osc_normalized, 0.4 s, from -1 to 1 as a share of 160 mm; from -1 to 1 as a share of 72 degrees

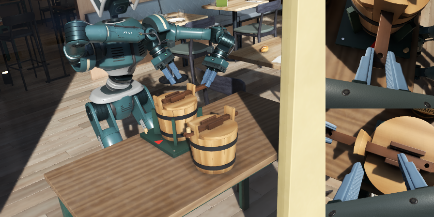R 428 35 254, 43 25 -87, 50 -86 0, 56. L 458 174 195, 0 -63 -77, -100 0 0, 19. Base. Camera 1582 -791 756, -77 49 -41, 58 81 -11

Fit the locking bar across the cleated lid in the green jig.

[0.000, 0.000, 0.000, 0.000, 0.000, 0.000, -0.01, 0.007, -0.101, -0.001, 0.000, 0.000, 0.000, 0.99, 0.000, 0.000, 0.000]
